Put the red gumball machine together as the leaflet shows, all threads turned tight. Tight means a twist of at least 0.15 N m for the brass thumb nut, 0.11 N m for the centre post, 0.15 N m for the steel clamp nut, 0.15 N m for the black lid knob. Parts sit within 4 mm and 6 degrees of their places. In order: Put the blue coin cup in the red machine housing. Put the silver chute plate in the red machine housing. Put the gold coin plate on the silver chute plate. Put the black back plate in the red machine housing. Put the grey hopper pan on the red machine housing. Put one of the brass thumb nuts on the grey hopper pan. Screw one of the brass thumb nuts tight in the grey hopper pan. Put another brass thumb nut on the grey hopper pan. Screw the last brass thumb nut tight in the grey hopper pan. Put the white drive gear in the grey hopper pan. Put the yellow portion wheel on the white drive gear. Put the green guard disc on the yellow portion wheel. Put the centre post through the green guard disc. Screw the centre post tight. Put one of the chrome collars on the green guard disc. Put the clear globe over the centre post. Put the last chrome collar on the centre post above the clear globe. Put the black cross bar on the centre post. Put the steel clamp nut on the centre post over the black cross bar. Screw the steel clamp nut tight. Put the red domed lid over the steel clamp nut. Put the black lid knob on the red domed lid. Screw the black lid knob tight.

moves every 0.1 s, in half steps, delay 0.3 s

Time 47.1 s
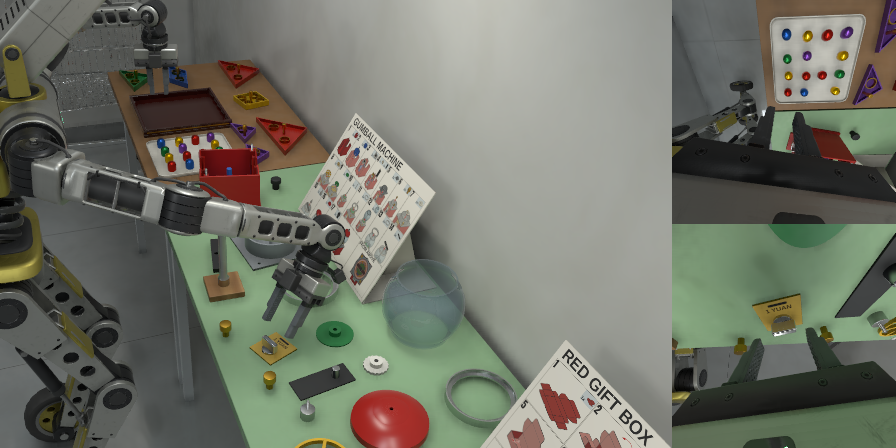C533 R487743528459582460569500428059e445675530 L394699715500600500599500513026e324656724

R493512495
R486524489
R482532483
R482532483
R486526489
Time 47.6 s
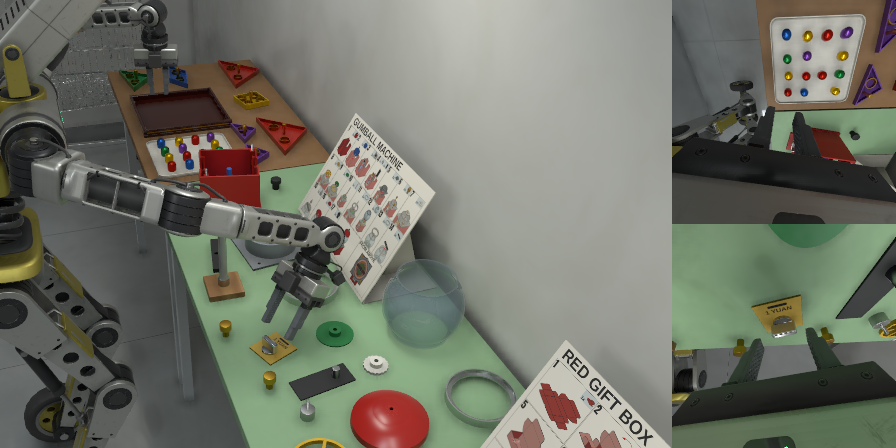C533 R486746527459582460569500428059e444676528 L394699715500600500599500513026e324656724

R492516491
R497508495
hold
hold
hold
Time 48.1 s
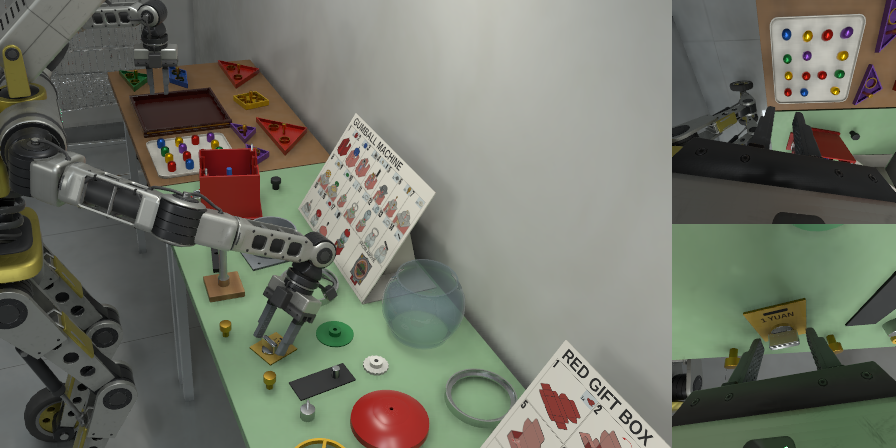C533 R483752524459582460569500428059e443678525 L394699715500600500599500513026e324656724

R500500500500500500460
R500500500500500500460
R500500500500500500460
R500500500500500500490
R500500500500500500490
R500500500500500500490
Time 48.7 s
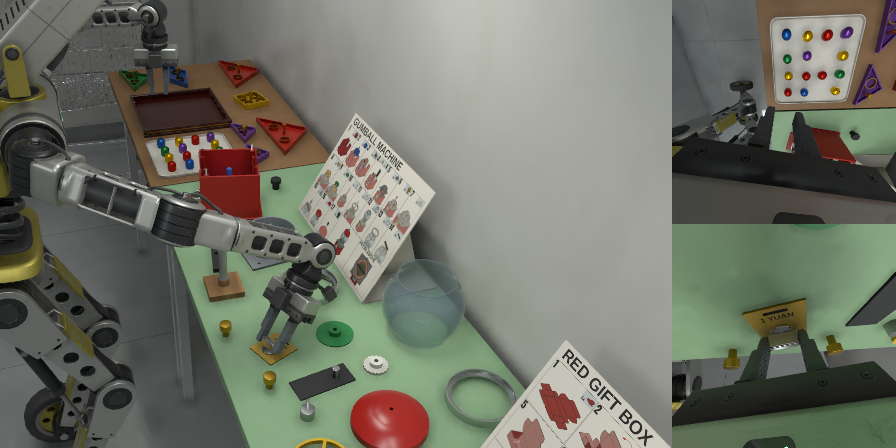C533 R483752524459582460569500428039e443678525 L394699715500600500599500513026e324656724

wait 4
R498480502
R496460509500502498500
R489444529502502489500e489452463
R481434551505504483500
R474426562506506480500
R470424567506506478500
R471424569506506478500
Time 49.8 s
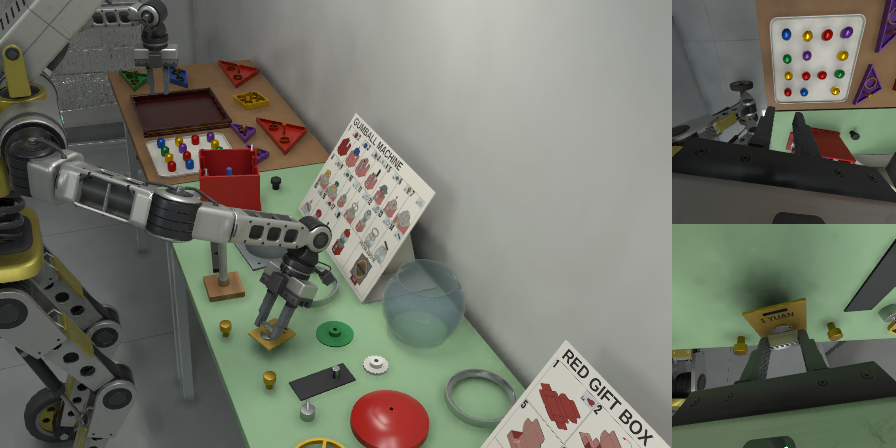C533 R481741530464585462568496427039e441669518 L394699715500600500599500513026e324656724

R473424571506506478500
R473424571506506478500
R473424569508506478500
R471424569508506478500
R471426571508506478500
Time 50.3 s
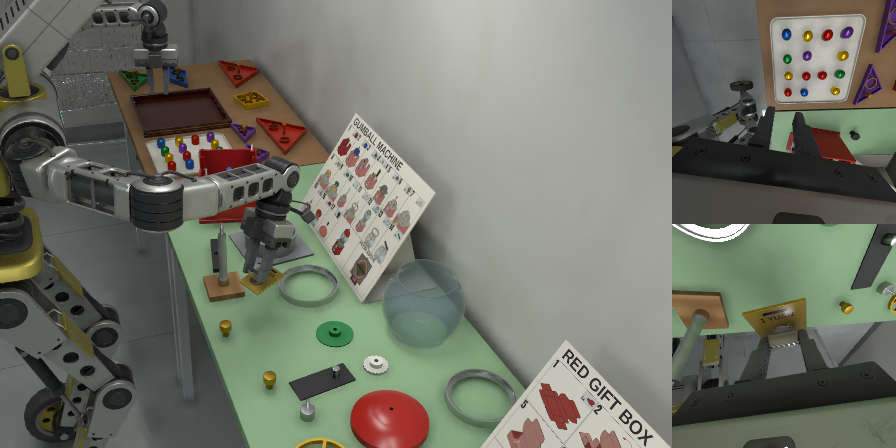C533 R473720549482593469562486423039e437660511 L394699715500600500599500513026e324656724

R470432577508508476500e504464520
R469442582509508474500e507466527
R465466589511508473500e511472533
R462490595513508471500e514478542
R463504599514508469500e518486551
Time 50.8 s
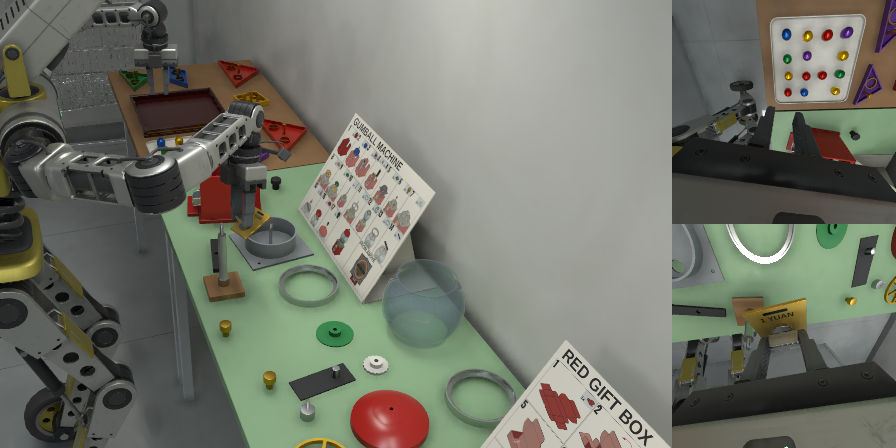C533 R465701569503597476553479418039e438651515 L394699715500600500599500513026e324656724

R461508600516510468500e518486562
R461512600517510470500e518486572
R461512600517508470500e517486584
R461510600517508470500e512488593
R460510598517508470500e506490601
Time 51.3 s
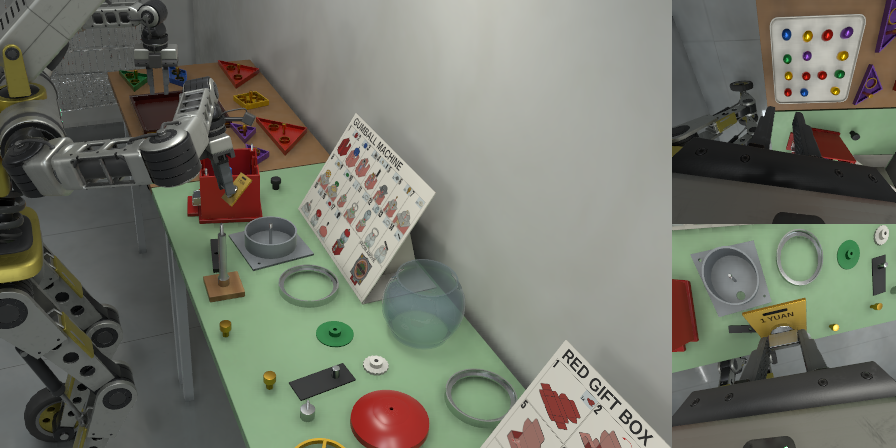C533 R454701596529595488539477411039e442646531 L394699715500600500599500513026e324656724

R460510598517508472500e499492606
R460508598519508472500e490494612
R460506598519508472500e480498614
R460506598519506472500e470502614
R458508598521506471500
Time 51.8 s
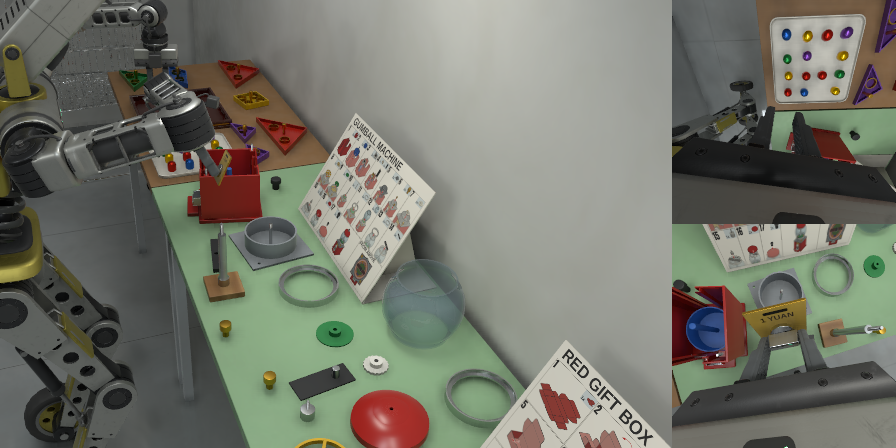C533 R443704623554584499526482405039e443644560 L394699715500600500599500513026e324656724

R458508598521506471500
R461510591519504472500
R465514580518504476500
R474522562515502483500
R482530542510502488500
